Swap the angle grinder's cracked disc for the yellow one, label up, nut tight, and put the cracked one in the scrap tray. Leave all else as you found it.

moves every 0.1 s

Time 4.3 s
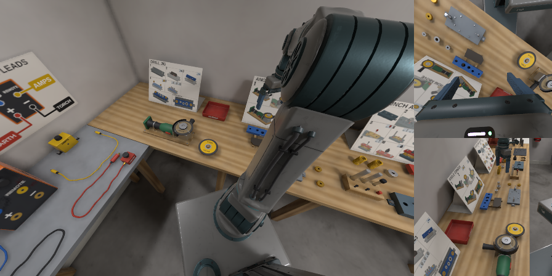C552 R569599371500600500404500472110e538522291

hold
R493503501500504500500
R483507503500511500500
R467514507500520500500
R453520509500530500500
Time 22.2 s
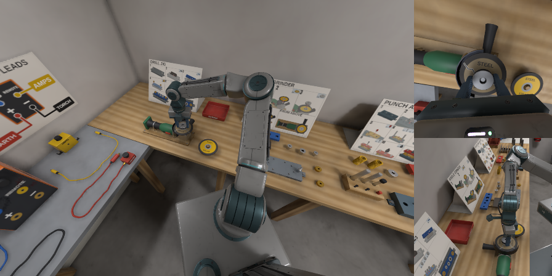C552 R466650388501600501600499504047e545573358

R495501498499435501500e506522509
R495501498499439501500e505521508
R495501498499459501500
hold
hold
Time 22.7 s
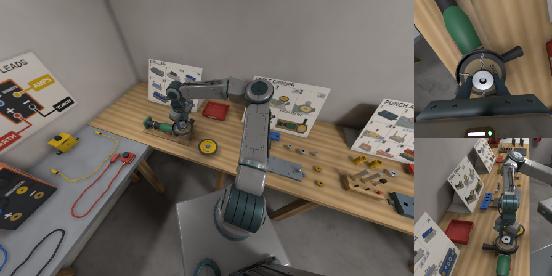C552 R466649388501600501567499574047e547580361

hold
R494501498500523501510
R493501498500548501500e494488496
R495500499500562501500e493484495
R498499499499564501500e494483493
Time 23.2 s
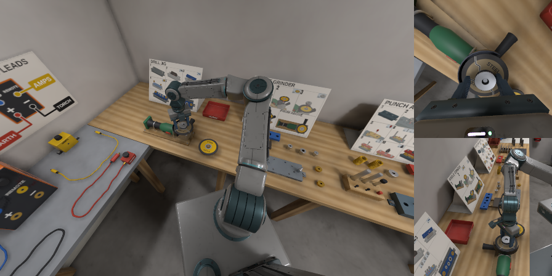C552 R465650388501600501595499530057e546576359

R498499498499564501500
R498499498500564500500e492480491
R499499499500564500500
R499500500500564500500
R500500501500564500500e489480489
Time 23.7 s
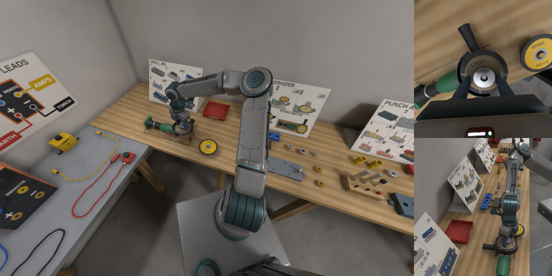C552 R465650388500600500568500427057e541565355

R500499500500564500500
R501499500500564500500e488482488
R500499500500564500500
R500500500500563500500
R500500501500563500500e485483488
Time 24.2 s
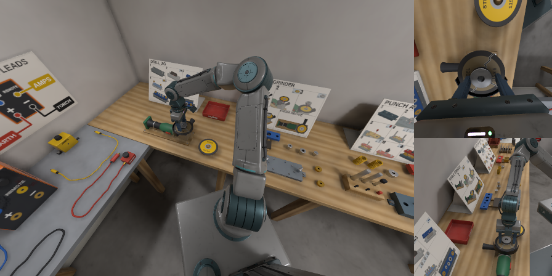C552 R464650388500600500464500407057e534555348

R501500500500564500500
R501500500500564500500
R500499499500564500500e483486487
R499499500500563500500
R499499499500563501500
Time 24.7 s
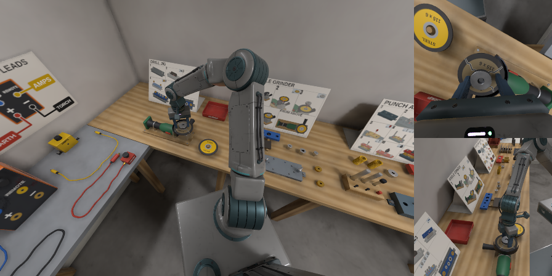C552 R465650388500600500400500492057e525548342

R499499499500563500500e483490488
R499500499500564500500
R500500500500560500500
R500500500500539500500
R500500500500512500460
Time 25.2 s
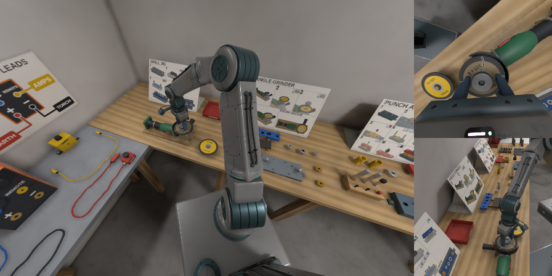C552 R464650388500600500439500579057e517544336

R501500501500478500460e509503506
R501500501500452501460
R499499503501438501490
R498500504501435501490e519511513
R497500504501434501490e520513514
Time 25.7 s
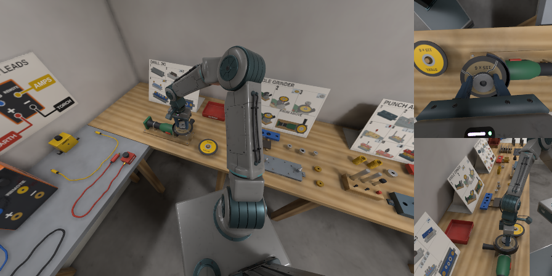C552 R465650387501600499402501518047e523546341

R496500505501434501500e519515514
R494500504501434501500e517515514
R492500504501434502500e517516515
R491500503501434502500e516517515
R490500502501434502500e516519515
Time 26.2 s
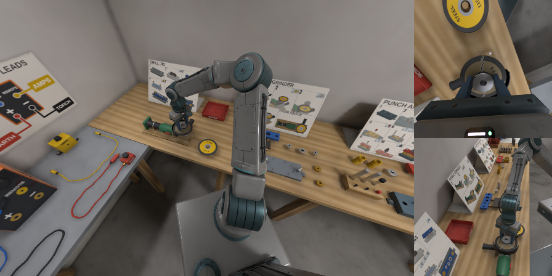C552 R466650388502600500441501419047e532553347

R489500501500434502500e515520515
R489500500500434502500e514521514
R488500499499434503500e513522514
R488500498499434503500e513523514
R488500496499434502500e512523514
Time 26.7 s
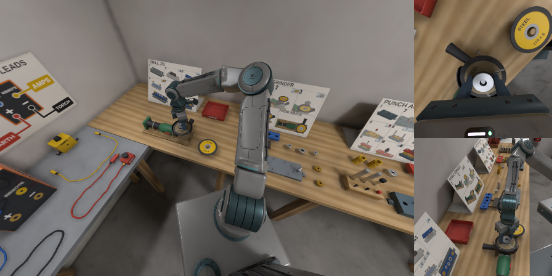C552 R466649389502600501547500412046e539563353

R488500495498434502500e511524513
R489500494498434502500e509524512
R490500493498434501500e508524512
R491500493498434501500e507524512
R492501492498434501500e505523511
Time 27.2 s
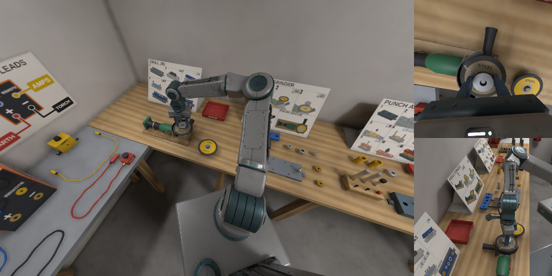C552 R465649389501600502600499504046e545573358

R493501492498435500500e504522509
R494501492498439500500e503520508
R495501493498459500500e501514506
R496501493
hold
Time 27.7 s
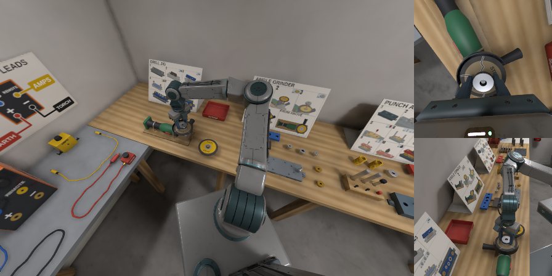C552 R465649389500600501567499574046e547580361

R497501494
R497501494499503500510
R498500493499523500500
R500499496499545500500e498488495
R500499496499558501500e497485494
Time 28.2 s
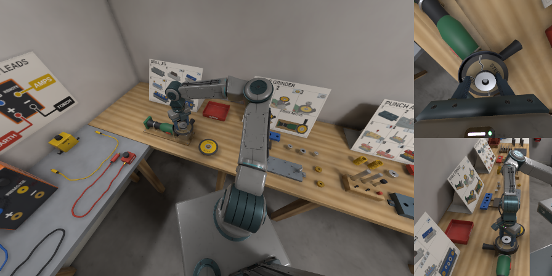C552 R465650388501600501586499551057e546577360

R498499497499561501500e495483493
R498499499500562501500
R498499500500562500500e492481491
R499498500500561500500
R500499500500561500500
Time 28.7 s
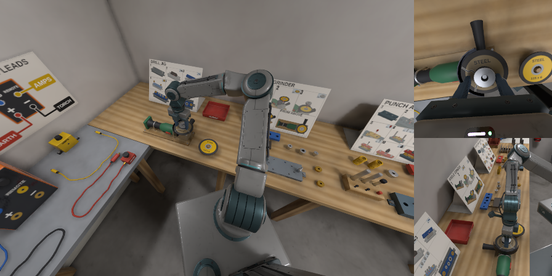C552 R465649388500600500586500449056e543568356

R501499500500561500500e490481490
R500500500500561500500
R500500501500561500500
R501499501500562500500e487482489
R500499500500561500500
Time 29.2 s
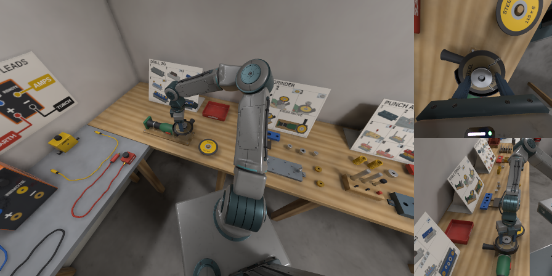C552 R465649388500600501496501400056e537558350

R501500500500561500500
R500500500500561500500e485484488
R500499499500561500500
R500499499500561501500
R499499499500561501500e483487487
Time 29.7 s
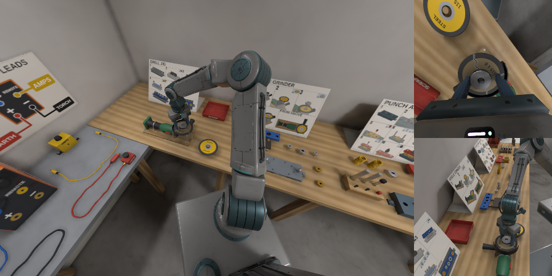C552 R465649388500600501410500456057e528550344

R499500499500561500500
R499500499499561500500
R499500499500561500500e484491489
R500499500500561500500
R501500500500561500500
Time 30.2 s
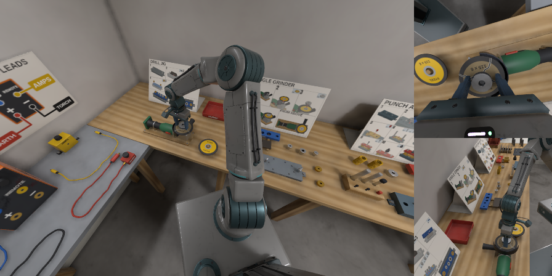C552 R464649387500600500419500558056e520545338

R500500501500561500500
R500500500500561500500e485494490
R501499501500557500500
R501500500500537500500
R500500500501511500460
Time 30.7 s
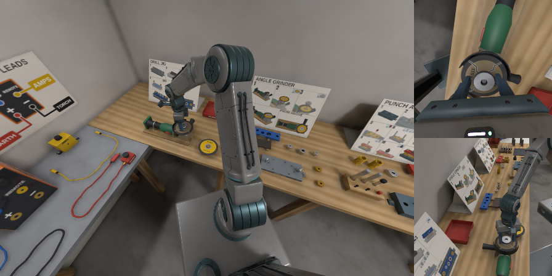C552 R465649388500600500501500600056e512542333

R500500500500479500460
R501500498499454500460e514504509
R501500498500441500490
R500500499500438500490
R500500500500439500490e518509513
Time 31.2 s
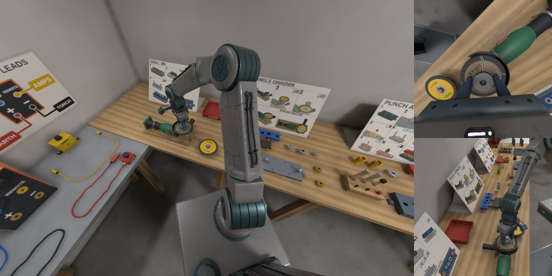C552 R465649387500600501434500576047e518543336

R499500501500439500500
R499500501500439500500
R497500502500438500500e517512514
R496500502500438500500
R495500502500438500500
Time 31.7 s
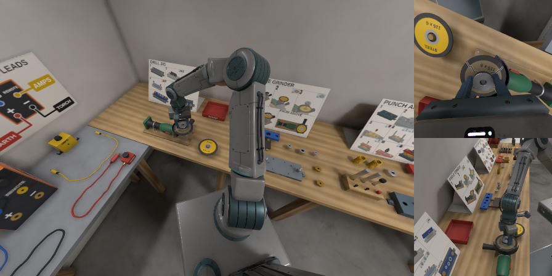C552 R465649387500600500402500479047e527548342

R494500502501438501500e516516514
R493500501501438501500e517518515
R492500501501438501500
R491501500500438502500
R490501499500438502500e514519514
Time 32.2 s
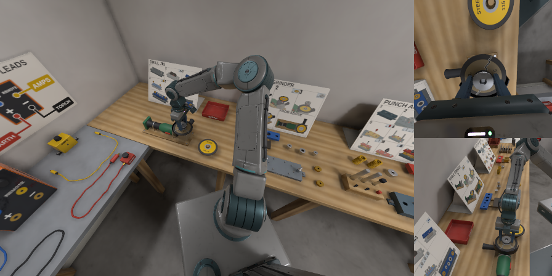C552 R466649388502600500473501404047e535556348

R492501497499438502500e514521514
R492501497499438502500e513521513
R492501496499438502500e512522513
R492501496499439502500e511522513
R492501495499439501500e510522512
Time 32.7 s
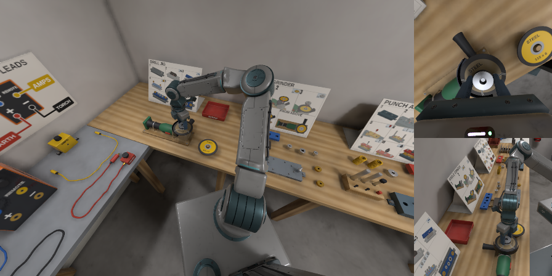C552 R466649388501600501571500430047e542565354

R492501495499438501500e507523512
R493501494498438501500e508523511
R493501494498438501500e507522510
R493501494498438501500e505522510
R494501494498438500500e504521509
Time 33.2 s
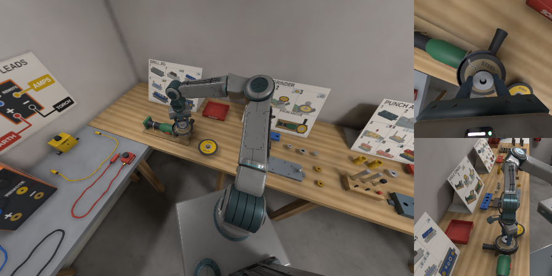C552 R465649389501600502596499529047e546575359

R494501494498442500500e503519508
R495499494498462500500
R495497495499484501500
hold
hold
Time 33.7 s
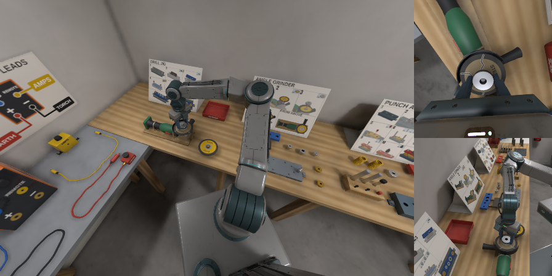C552 R466649388501600501566499575047e548580360

R495497495499494501500
R495497495499487501500
R495497495499483501500
R495497495499483501500
R495497495499483501500e499507503
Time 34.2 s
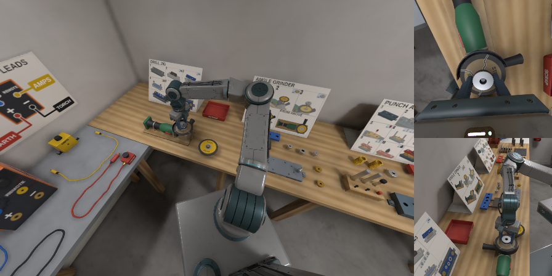C552 R466649388501600501549499587047e548581361

R495497495499483501500e499508503
R494497494499483500500e501531510
R495497495499487500500e502543513
R495497495e500531509
R494497495
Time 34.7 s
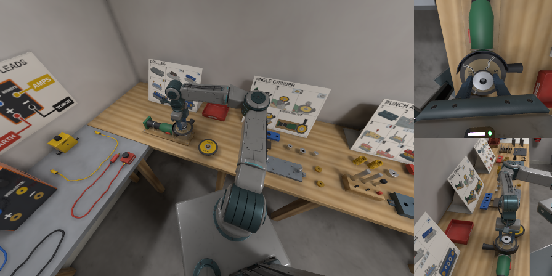C552 R466649388501600501528498596047e549594364

hold
R494497495499500502510
R494498495499515502500
R498502497499539501500e499494499
R500504498499557500500
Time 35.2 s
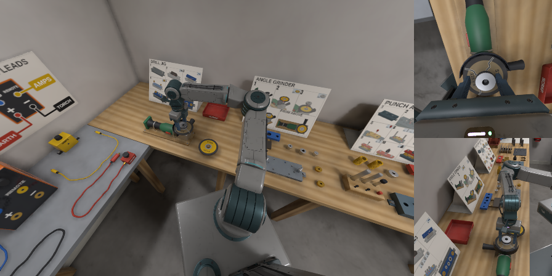C552 R464648388500600501549499587058e549593364

R500503497499563500500e500490497
R499502497499563500500
R499501497499563501500e498489497
R498500497499548501500
R498500498499525501460
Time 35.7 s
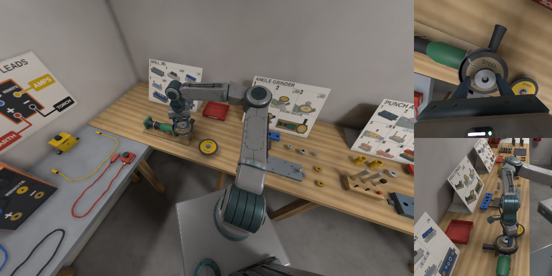C552 R465649388500600501600500504057e549587363

R498500499500496500460
R494500499500470501460e498508503
R493500498500455501490e499512504
R493500498500450501490e498514505
R492500498500450501490e498512504
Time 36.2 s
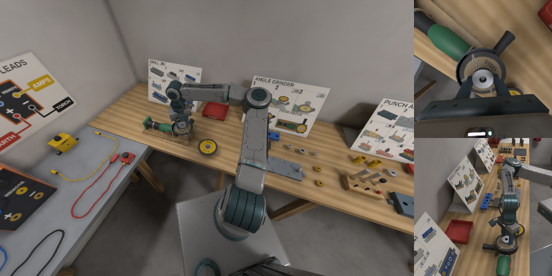C552 R466649388501600501588499548047e549590364

R491500498500450501500e497512504
R491499498500461501500e497509503
R490497497499480502500
R490496497500494502500
hold
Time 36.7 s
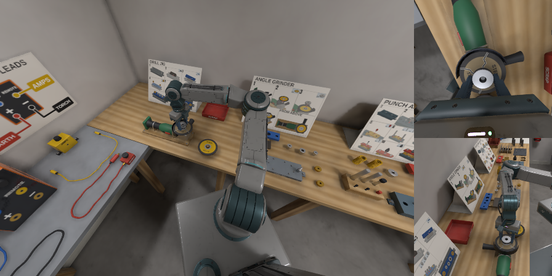C552 R466649388502600500552499585047e549593364

hold
R490496497500495502500
R490496497500491502500
R490496497500489503500
R490496497500488503500
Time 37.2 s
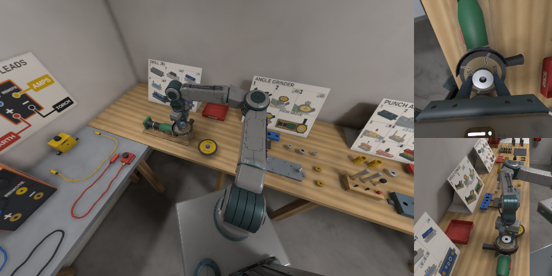C552 R466649388502600500544499590047e549593364

R490496497500488503500
R490496496500489503500
R488496495500488502500e495526507
R488496495499489502500e492562512
R489497495499494503500e491560510
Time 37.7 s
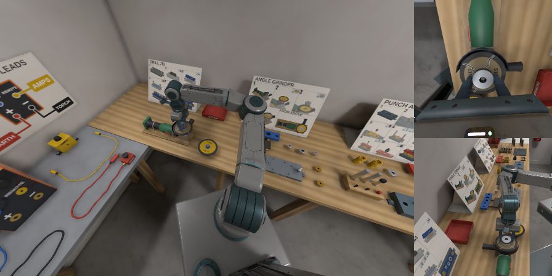C552 R466648388503600501526499597047e547604366

R491498495e495533504
hold
hold
R492496495
R492488495e500486499
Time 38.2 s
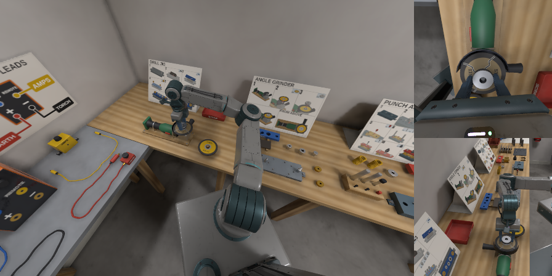C552 R466648388502600501525499597047e547612368

R494479495500503502500e502472497
R500474496500514502500e509459493
R510476497500527502500e515463491
R523489500500541500464e521479491
R524503505499539500500
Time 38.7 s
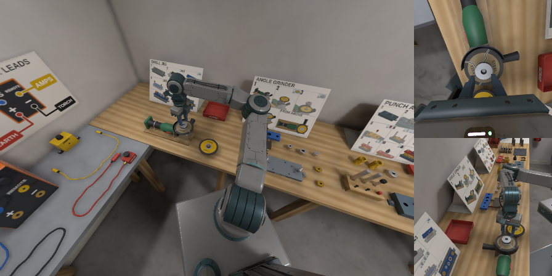C552 R470641388500600501556499583035e553598365

R515504504499522500500
R505500500500506500500
R500500500
R500500500500501500540 B500500500
R499500500500508500540
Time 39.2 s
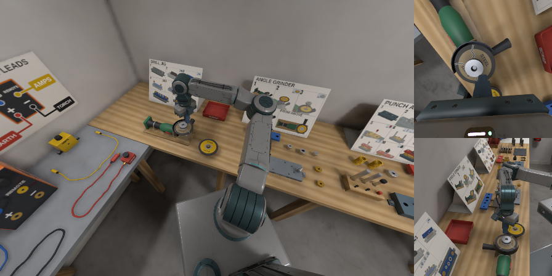C552 R474641389500600500571500570009e556597364

R498500500500518500540
R497500500500533500535e499494499
R497499500500546500500
R496500500500554499500e495489499
R496499500500556499500e496488498
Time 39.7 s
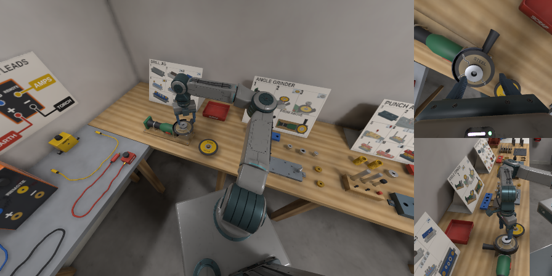C552 R472641389500600500599500516074e555593363

R495500500500557500500e496488498
R496500500500558500500e497486497
R496499500499558500500e496486497
R496499500499557500500e495486497
R496499501500557500500e495485496
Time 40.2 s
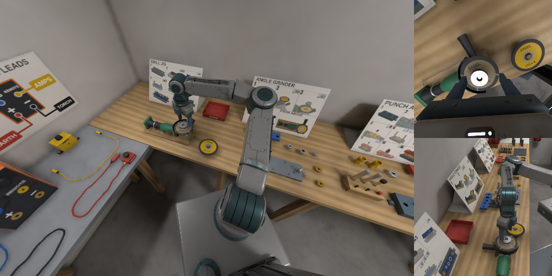C552 R470641389500600500566500425074e553586362

R496500500500558499500e494484496
R496500500500558500500e494483495
R496499500500557500500e494483495
R496499500500557500500e493484495
R495499500500557500500e492484495
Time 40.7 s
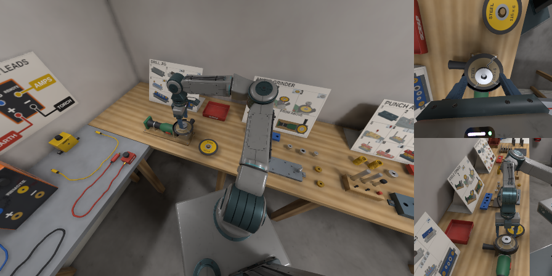C552 R468641389500600500472500404074e550578359

R496500500500554500500e492484494
R497500500500549500500e493485494
R497500500500537500500
R498500500500524500500
R499500500500512500500
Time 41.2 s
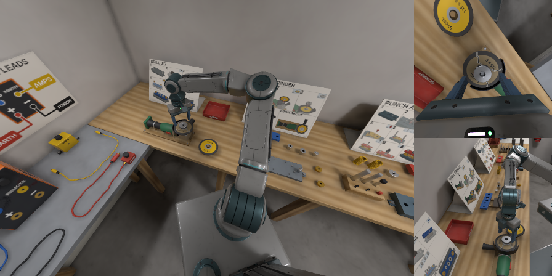C552 R466641389500600500414500448074e547571357

hold
R500499500499501500500
hold
R500500500500500500500
hold
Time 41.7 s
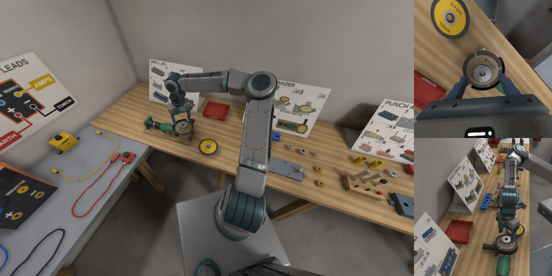C552 R466641389500600500412500452074e546571357

hold
hold
R501508499500500500488
R502516499e503508504
R502519499e503510505
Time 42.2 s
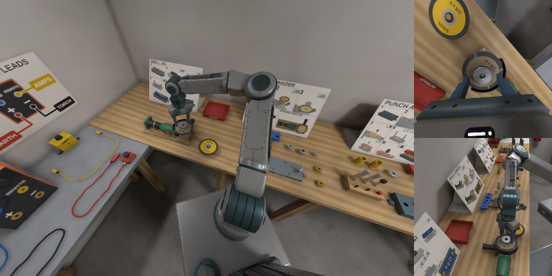C552 R466644389500600500412500452062e547572357

R501515500
R500509499
hold
hold
R501500500500500500460
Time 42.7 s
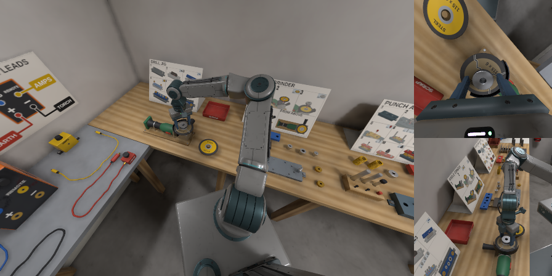C552 R466649388500600500412500452062e547574358

R500500500500500500460
R500500500500500500460
R500500501500500500490
R500500501500500500490
R500500501500500500490
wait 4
R500500500500476501500e504508503
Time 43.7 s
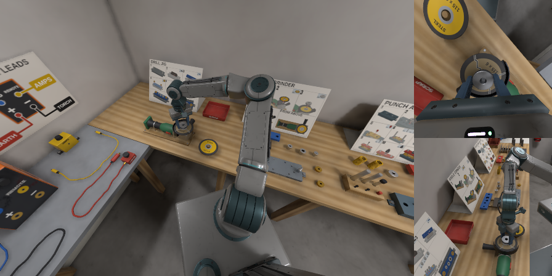C552 R467649389500600500412500452047e547574358

R500500500500451501500e506516506
R500500500500439501500
R500500500500438501500e505520507
R500500500500438501500
R499500500500438501500e504520507
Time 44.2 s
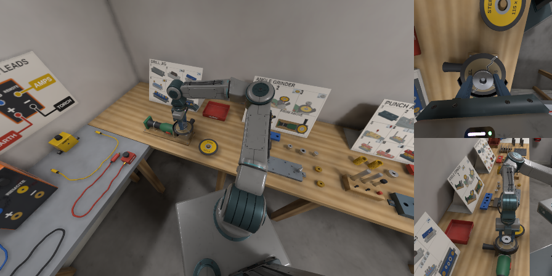C552 R467648389500600500490500401047e549582361

R499500500500438501500
R499500499500438501500e502519506
R499500499500437501500
R499500499500437501500e503516504
R500500499500438501500e502516504
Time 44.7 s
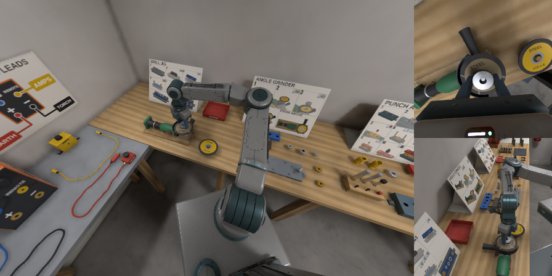C552 R467648389500600500584500445047e550590364

R500500499500438501500
R500500498500438501500e502514503
R500500498500437501500
R500500498499437501500e501515503
R500500498499442501500
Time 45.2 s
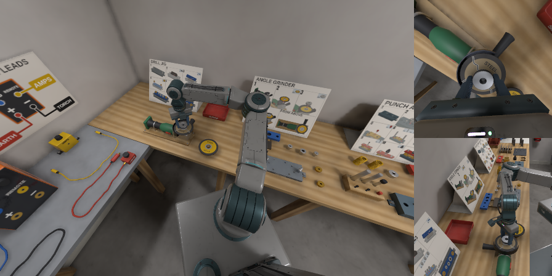C552 R467648389500600500587499549047e551596365

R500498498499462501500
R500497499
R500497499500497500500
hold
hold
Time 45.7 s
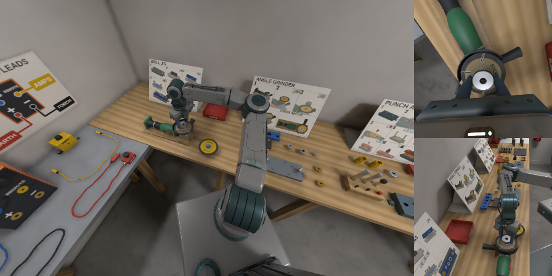C552 R466648389500600500566500575047e551597365

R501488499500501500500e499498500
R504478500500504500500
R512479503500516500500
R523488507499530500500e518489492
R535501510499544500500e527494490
